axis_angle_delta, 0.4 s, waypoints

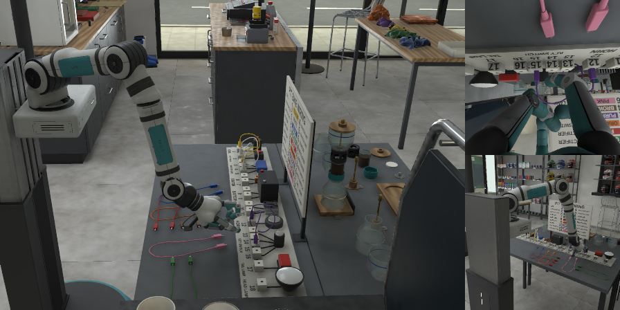R 669 -263 92, 79 2 -62, 51 55 66, 38, tips 0 28 100, 19 -6 146, 16 21 108, -16 21 108, -19 -6 147. Base. Camera 561 -1636 1022, 6 90 -44, 100 -6 2

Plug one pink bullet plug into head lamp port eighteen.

position: -1.9 1.6 0.5; rotation: -0.74 0.11 0.66 31.0; gripper: 3.8; thumb: 0.0 0.0 0.1; index: 0.0 0.1 0.0; middle: 0.0 0.0 0.0; ring: 0.0 0.0 0.0; little: 0.0 0.0 0.0
base: 0.0 0.0 0.0
